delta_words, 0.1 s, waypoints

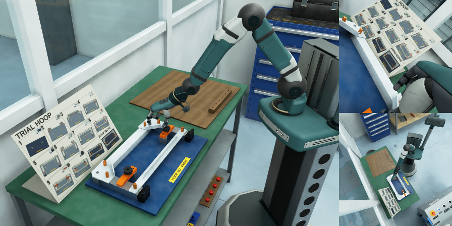R -51 820 1151, -15 99 1, -99 -15 4, 29, tips 16 16 124, 15 78 125, 6 44 74. Base. Camera 1746, 0 55 83, 100 -1 0

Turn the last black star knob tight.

R right 4 down 2 away 2 tipaway 4 ccw 4 close 2t500503500i501496500m500500500 B500500500
